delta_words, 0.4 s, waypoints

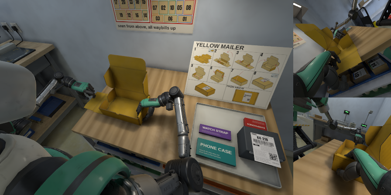R -81 585 397, -44 85 -30, -89 -35 31, 4, tips 18 33 124, 22 54 125, 4 50 126, -12 49 122, -28 74 109. L -408 605 575, 37 92 -10, -88 39 27, 29, tips 16 -17 107, 16 -77 108, 6 -44 74, -10 -40 66, -21 -39 60. Base. Camera 1392, -7 73 68, 100 9 0

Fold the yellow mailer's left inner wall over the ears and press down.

R left 2 down 12 near 2 tipnear 3 tipleft 1 close 4t499516495i499491496m501494497r500498499l500500500 L right 12 down 14 near 6 tipnear 1 cw 3 tipright 4 close 1t500500500i500500500m500500500r500500500l500500500 B500500500
